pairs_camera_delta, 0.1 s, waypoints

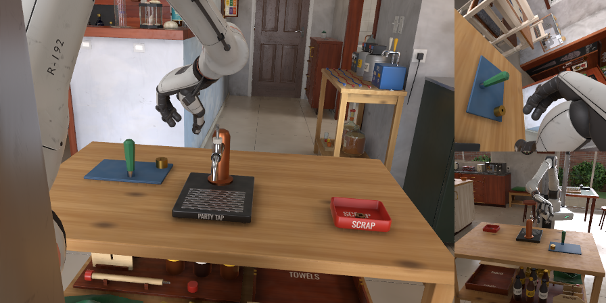R -110 -74 992, 6 65 76, -83 -38 40, 49, tips 21 31 176, 34 102 178, 9 102 178, -14 57 94, -30 55 84. Camera 443, 3 -94 -34

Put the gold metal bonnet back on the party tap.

position x=-25 y=+19 z=+42 rotation rx=-2.6 ry=-0.6 rz=+0.8 grip=-1 thumb thumb_x=+0 thumb_y=+0 thumb_z=+0 ring ring_x=+0 ring_y=+0 ring_z=+0 little little_x=+0 little_y=+0 little_z=+0
